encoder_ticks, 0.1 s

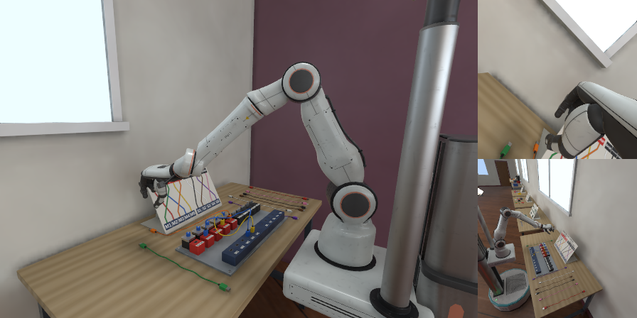R joints -19 20 112 63 -26 -45, 754 160 202, 43 -10 -90, 90 7 42, 26, tips 21 33 177, 22 99 178, 9 62 105, -14 57 94, -30 55 85. Torso joints 520. Base. Camera 6 700 533, 52 -83 -19, -85 -53 2
1837,2276,3324,2762,1750,1535,26,21,33,177,22,99,178,9,62,105,-14,57,94,-30,55,85,520,0,0,2048

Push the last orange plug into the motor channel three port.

1799,2311,3276,3002,1667,1362,25,21,34,177,22,99,178,9,62,105,-14,58,94,-30,56,84,520,0,0,2048
